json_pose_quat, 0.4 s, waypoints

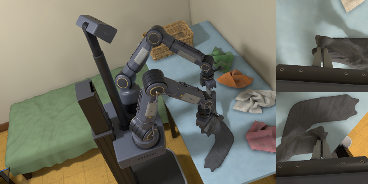R 374 -246 931, -1 0 -100, -79 -61 0, 3. L 498 -4 929, -1 0 -100, 3 -100 0, 4. Base. Camera 40 -1160 2201, 4 73 -68, 94 -25 -22
{"right": {"position": [0.374, -0.246, 0.931], "rotation": [0.001, 0.897, -0.441, -0.004], "gripper": 0.003}, "left": {"position": [0.498, -0.004, 0.929], "rotation": [0.001, -1.000, -0.013, 0.003], "gripper": 0.004}, "base": [0.000, 0.000, 0.000]}

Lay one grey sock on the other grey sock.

{"right": {"position": [0.385, -0.371, 0.932], "rotation": [0.001, 0.910, -0.415, -0.004], "gripper": 0.004}, "left": {"position": [0.492, -0.125, 0.929], "rotation": [-0.001, -0.999, -0.045, 0.003]}}
